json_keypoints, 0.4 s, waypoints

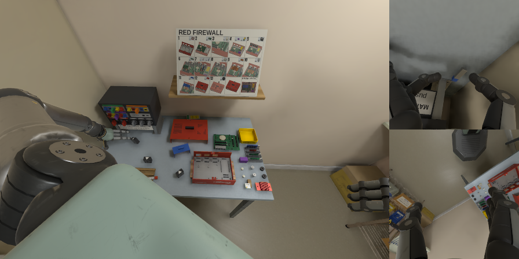R 384 -270 1329, 0 0 -100, 0 100 0, 126, tips 0 -75 145, 23 74 147, 0 74 147, -23 74 147. L 282 804 896, 28 29 -92, -74 67 -2, 53, tips 0 39 140, 23 -107 125, 0 -32 135, -23 -102 130. Base. Camera 117 45 1656, 53 36 -76, 56 -83 0
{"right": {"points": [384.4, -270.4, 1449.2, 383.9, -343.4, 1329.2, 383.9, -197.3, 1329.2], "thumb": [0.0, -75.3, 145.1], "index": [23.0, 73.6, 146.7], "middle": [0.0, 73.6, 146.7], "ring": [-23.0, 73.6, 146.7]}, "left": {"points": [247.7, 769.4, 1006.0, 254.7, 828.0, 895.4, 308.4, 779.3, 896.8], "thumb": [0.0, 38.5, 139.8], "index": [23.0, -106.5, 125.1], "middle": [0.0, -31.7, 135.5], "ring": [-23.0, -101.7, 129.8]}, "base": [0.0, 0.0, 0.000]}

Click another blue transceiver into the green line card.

{"right": {"points": [384.3, -270.2, 1449.2, 383.8, -343.3, 1329.2, 383.8, -197.2, 1329.2]}, "left": {"points": [250.9, 771.2, 1000.3, 256.0, 831.5, 890.3, 311.3, 782.1, 890.8], "thumb": [0.0, 36.9, 135.2], "index": [23.0, -102.1, 128.7], "middle": [0.0, -35.8, 135.9], "ring": [-23.0, -102.5, 128.6]}, "base": [0.1, 0.0, -0.001]}
